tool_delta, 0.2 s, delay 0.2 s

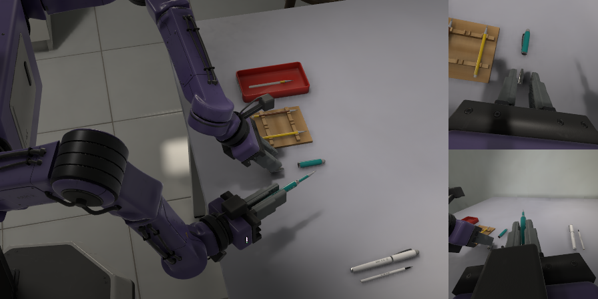R 89 1088 850, 80 1 60, 60 -8 -80, 10. L 91 1188 1022, 59 79 13, 21 0 -98, 24. Camera 1983, 0 75 66, 100 1 0

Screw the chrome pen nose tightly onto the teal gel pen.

R500500500500500500490 L492498521
